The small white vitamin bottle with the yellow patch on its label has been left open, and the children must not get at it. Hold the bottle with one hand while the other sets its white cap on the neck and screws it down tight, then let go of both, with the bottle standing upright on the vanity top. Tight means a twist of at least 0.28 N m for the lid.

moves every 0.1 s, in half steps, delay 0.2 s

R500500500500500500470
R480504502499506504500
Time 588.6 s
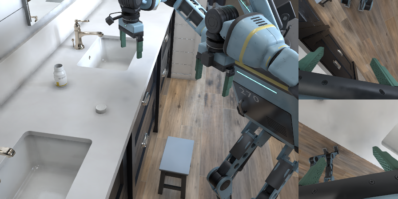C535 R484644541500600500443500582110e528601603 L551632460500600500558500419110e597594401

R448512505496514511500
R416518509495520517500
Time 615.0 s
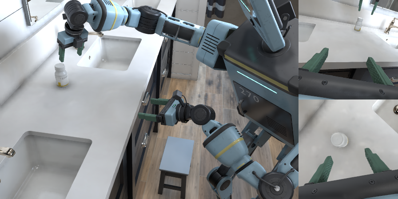C535 R421651543475594524570501571076e500619566 L499672481411521541542500591090e598687406

hold
hold
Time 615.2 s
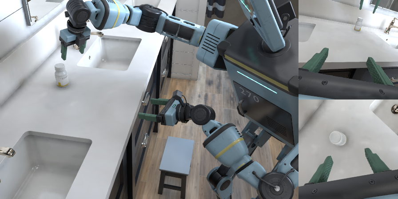C535 R424649543475594524570500571076e501618568 L499672481411521541542500591090e597687406

hold
hold
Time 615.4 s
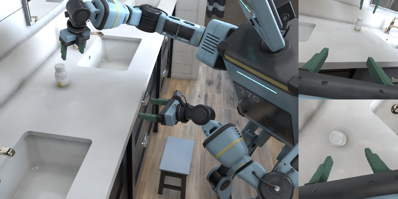C535 R424649543475594524570500571076e501618568 L499672481411521541542500591090e597687406

hold
hold
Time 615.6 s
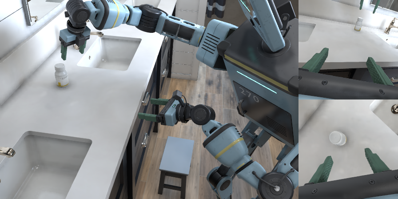C535 R424649543475594524570500571076e501618568 L499672481411521541542500591090e597687406

hold
hold
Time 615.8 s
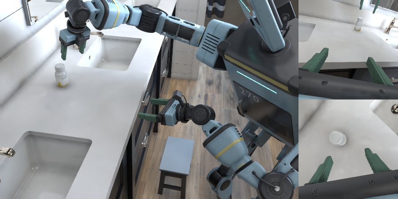C535 R424649543475594524570500571076e501618568 L499672481411521541542500591090e597687406

hold
hold
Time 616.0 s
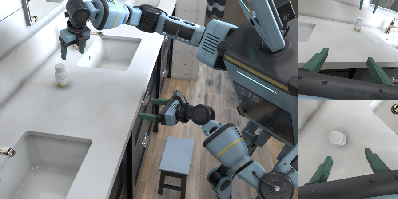C535 R424649543475594524570500571076e501618568 L499672481411521541542500591090e597687406

done
